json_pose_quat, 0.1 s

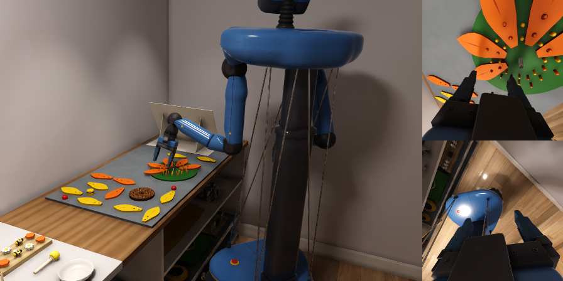R 240 -215 768, 0 0 -100, 0 -100 0, 94. L 299 483 827, 1 30 -96, -68 -70 -22, 70. Base. Camera -1365 993 1527, 86 -40 -32, -41 -91 4
{"right": {"position": [0.240, -0.215, 0.768], "rotation": [0.000, -1.000, -0.001, -0.001], "gripper": 0.094}, "left": {"position": [0.299, 0.483, 0.827], "rotation": [0.140, -0.920, 0.363, 0.051], "gripper": 0.070}, "base": [0.000, 0.000, 0.000]}

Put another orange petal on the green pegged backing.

{"left": {"position": [0.295, 0.534, 0.826], "rotation": [0.115, -0.970, 0.214, 0.022]}}
